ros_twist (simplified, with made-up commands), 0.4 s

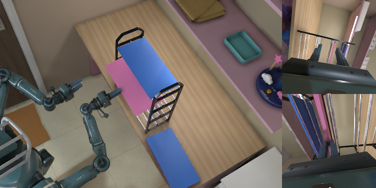R 682 -71 296, 95 -25 18, 17 -4 -98, 10. L 565 134 259, 100 2 -6, 6 0 100, 45. Base. Camera 102 -654 1728, 40 30 -87, 71 -70 8

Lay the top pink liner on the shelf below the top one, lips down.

right_twist: {linear: {x: 0.123, y: -0.034, z: 0.002}, angular: {x: 0.03, y: 0.11, z: -0.01}}
right_gripper: {position: 0.000}
left_twist: {linear: {x: 0.000, y: 0.000, z: 0.000}, angular: {x: 0.00, y: 0.00, z: 0.00}}
left_gripper: {position: 0.045}
cmd_vel: {linear: {x: 0.000, y: 0.000}, angular: {z: 0.000}}
